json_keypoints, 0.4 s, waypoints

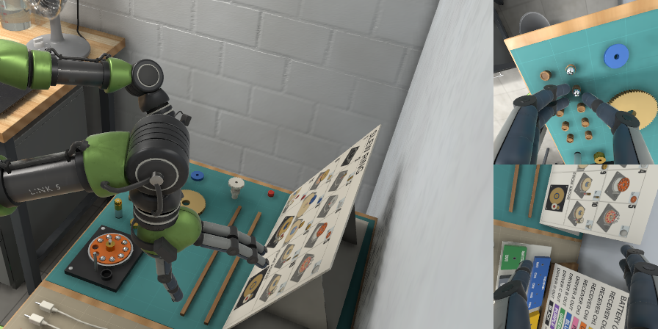R 639 -47 234, 59 19 -78, 75 23 62, 126, tips 0 -75 146, 12 74 147, -12 74 147. L 406 381 22, 0 0 -100, 91 -42 0, 17, tips 0 18 145, 12 -17 146, -12 -17 147. Camera 736 -551 854, -11 77 -62, 97 23 11
{"right": {"points": [568.2, -70.3, 327.8, 584.9, -64.4, 188.4, 693.9, -30.2, 279.5], "thumb": [0.0, -74.9, 145.6], "index": [11.5, 73.7, 146.7], "middle": [-11.5, 73.7, 146.7]}, "left": {"points": [406.2, 380.7, 141.7, 423.1, 372.9, 21.7, 389.2, 388.6, 21.7], "thumb": [0.0, 17.8, 145.5], "index": [11.5, -16.7, 146.2], "middle": [-11.5, -16.6, 146.8]}}

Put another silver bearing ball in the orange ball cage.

{"right": {"points": [568.1, -70.3, 327.8, 584.8, -64.5, 188.4, 693.8, -30.3, 279.5], "index": [11.5, 73.6, 146.8], "middle": [-11.5, 73.6, 146.7]}, "left": {"points": [406.2, 381.0, 140.6, 419.0, 375.0, 20.6, 393.1, 387.0, 20.6], "thumb": [0.0, 12.8, 145.5], "index": [11.5, -12.7, 146.2], "middle": [-11.5, -11.6, 146.8]}}
